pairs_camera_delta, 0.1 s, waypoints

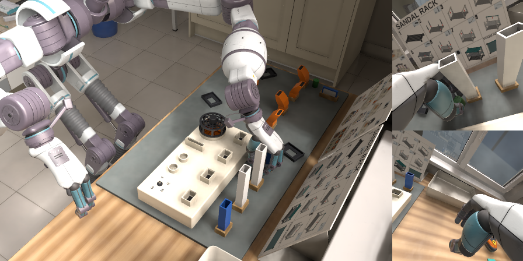R -289 165 1057, -2 73 68, 67 52 -54, 45, tips 22 26 153, 30 90 155, 6 91 155. L 203 113 1384, -13 74 66, -91 -36 22, 15, tips 22 -39 153, 34 -76 155, 9 -75 155. Base. Camera 1077, 1 -73 -68

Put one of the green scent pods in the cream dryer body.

R: position x=+0 y=+0 z=-1 grip=+1 thumb thumb_x=+0 thumb_y=+0 thumb_z=+0 index index_x=+0 index_y=+0 index_z=+0 middle middle_x=-1 middle_y=+1 middle_z=+0 | L: position x=+2 y=-58 z=-48 grip=-15 thumb thumb_x=+1 thumb_y=-10 thumb_z=-3 index index_x=-1 index_y=+5 index_z=-2 middle middle_x=-1 middle_y=+6 middle_z=-3 | base forward=+0 left=+0 turn_left=+0.0
